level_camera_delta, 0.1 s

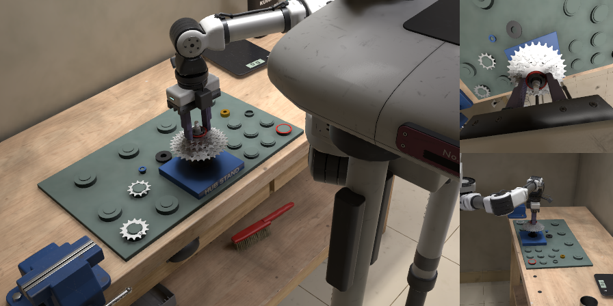R -112 703 988, -1 100 -1, 76 1 65, 41. Base. Camera 840, -3 62 79, 100 6 0

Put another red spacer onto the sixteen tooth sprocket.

R500500500500500500515 B500500500
